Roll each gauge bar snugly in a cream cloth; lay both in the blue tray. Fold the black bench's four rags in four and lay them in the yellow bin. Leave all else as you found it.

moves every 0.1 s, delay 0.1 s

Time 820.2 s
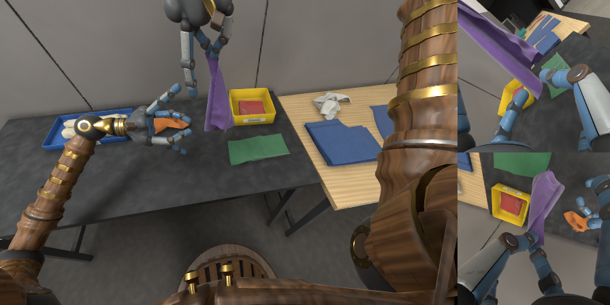C554 R490553365513594531407500537000t500497678i615500677m490507682r385500677e582511348 L464610357598514516516500401032t500526679i646500658m500474679r355500658e358640257 E490554

R501499501501486501500 L505496498e499498503
R502500500500486500500 L505496498e499499503
R502500500500487500500 L505496498e500499504
R502499501500487500500 L505496499e500499503
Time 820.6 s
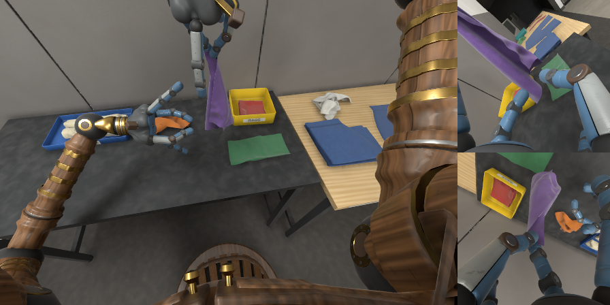C554 R489553365505594534401500516000t500497678i615500677m490507682r385500677e585515350 L465608357598514516516500401032t500526679i646500658m500474679r355500658e357640258 E490554

R502499501500486500500 L504496499e500499503
R502500501500487500500 L504496499e500499503
R502500501500489500500 L504496499e500499503
R501499501500491500500 L504497499e499499503
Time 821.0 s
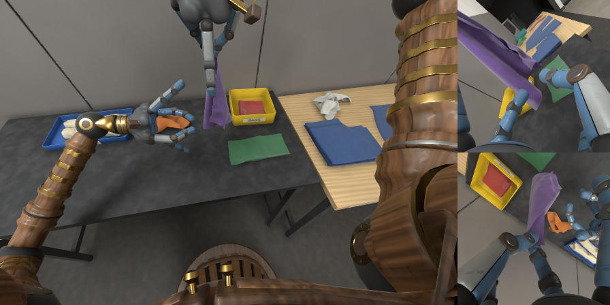C554 R489553366498594534400500495000t500497678i615500677m489507682r385500677e589520351 L467607357598514516516500401032t500526679i646500658m500474679r355500658e357639259 E490554

R501499500500493500500 L503498498e500500502
R501500499500495500500 L502498498e500500502
Le500500502
Rm512475486
